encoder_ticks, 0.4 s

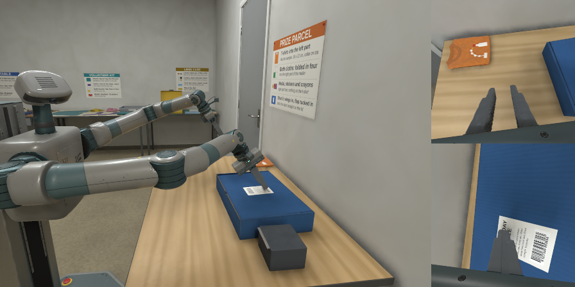R joints 94 4 -87 53 65 -71 -40, 892 9 859, 57 3 -82, -82 -4 -57, 0. L joints 108 53 -87 87 -100 81 37, 765 411 991, 54 3 -84, 5 -100 0, 30. Torso joints 501. Base. Camera 557 -907 1302, 12 96 -26, 99 -13 1
3114,2090,1057,2656,2783,1239,1597,0,3275,2650,1055,3035,907,2968,2469,30,501,0,0,2048

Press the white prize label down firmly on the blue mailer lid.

3125,2093,1038,2662,2803,1244,1604,0,3276,2649,1055,3032,908,2970,2468,30,499,0,0,2048
